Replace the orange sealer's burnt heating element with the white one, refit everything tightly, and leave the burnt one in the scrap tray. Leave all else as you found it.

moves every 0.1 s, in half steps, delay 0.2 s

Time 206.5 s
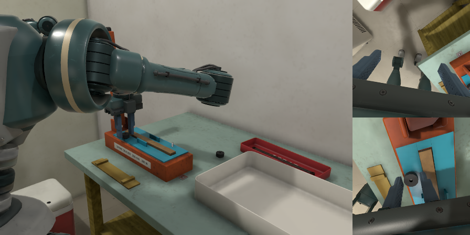C520 R457597475500600500571500570032e521547436 L391570513500600501599500488110e323530487

R500500500500500500479
hold
hold
hold
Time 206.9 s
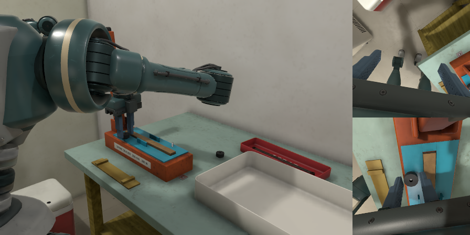C520 R457597475500600500565500576028e521547436 L391570513500600501599500488110e323530487

R500500502500506500500
R500500502500540500500
R500500502500578500500
R500500502500594500500
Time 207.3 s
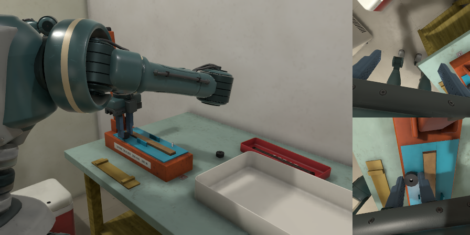C520 R457597475500600500566500575026e521547436 L391570513500600501599500488110e323530487

R500500502500598500500
R500500502500598500500
R500500502500598500500e500502500
R500500502500598500500
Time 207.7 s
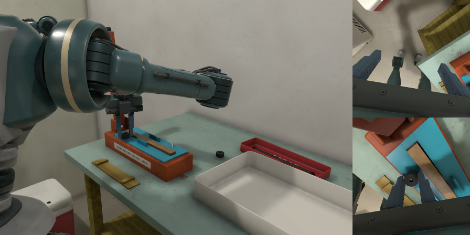C520 R457597475500600500598500520026e521549436 L391570513500600501599500488110e323530487

R500498502500598500500
R500498502500596500500
R500498502500596500500
R500498502500596500500
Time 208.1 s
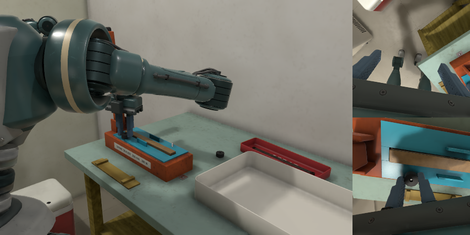C520 R457597475500600500586500449026e521550436 L391570513500600501599501488110e323530487

R500498502500596500500
R500498502500598500500
R500498502500598500500
R500498502502596500500
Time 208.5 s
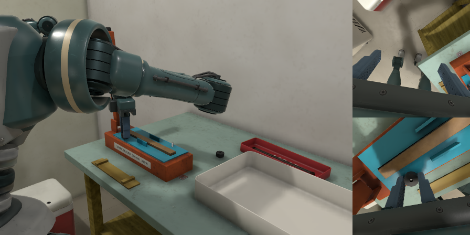C520 R457597475500600500530500404026e520552435 L391570513500600501599500488110e323530487

R500498502502590500500
R500498502502556500500
R500498502502518500500
hold
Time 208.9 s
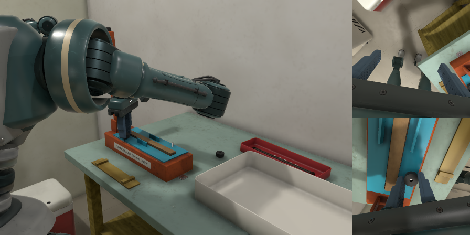C520 R457597475500600500466500406026e519555435 L391570513500600501599500488110e323530487

hold
R500498502502500500510
R500498502502500500507
hold
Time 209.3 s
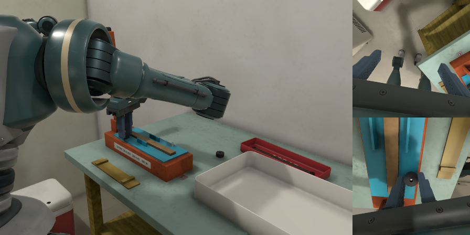C520 R457597475500600500452500413026e519555435 L391570513500600501599501488110e323530487

R500500500500498500500
R500500500500476500500
R500500498500438500500
R500502498500412500500
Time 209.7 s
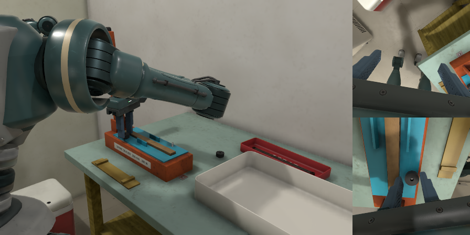C520 R457597476500600500452500412033e519555435 L391570513500600501599500488110e323530487

R500500500500406500500
R500500500500404500500
R500500500500404498500
R500500500500402498500
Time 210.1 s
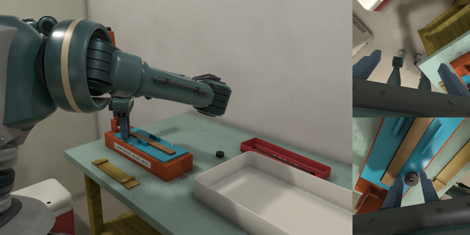C520 R457597475500600500508500400033e520553435 L391570513500600501599501488110e323530487

R500500500500404500500
R500500500498404500500
R500500500498404500500
R500500500500404500500
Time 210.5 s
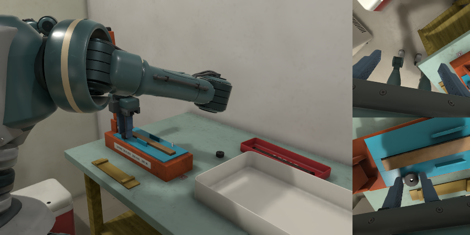C520 R457597475500600500566500425033e521551436 L391570513500600501599500488110e323530487

R500500500500404500500
R500500500500402500500
R500500500500406500500
R500500500500404500500
